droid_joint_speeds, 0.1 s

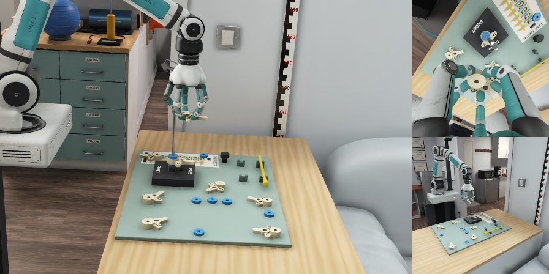R joints -15 11 110 0 59 25, 517 123 252, 0 0 -100, 99 -17 0, 44, tips 0 -29 146, 19 -6 146, 17 24 146, -19 26 146, -26 -8 146. Torso joints 691. Base. Camera 529 -1547 802, 3 94 -35, 100 -1 6

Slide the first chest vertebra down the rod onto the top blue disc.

[-0.35, -0.16, -0.16, 0.06, 0.32, 0.00, 0.81, 0.000, 0.000, 0.000, 0.000, 0.000, 0.000, 0.000, 0.000, 0.000, 0.000, 0.000, 0.000, 0.000, 0.000, 0.000, 0.000, 0.000, 0.000, 0.00]
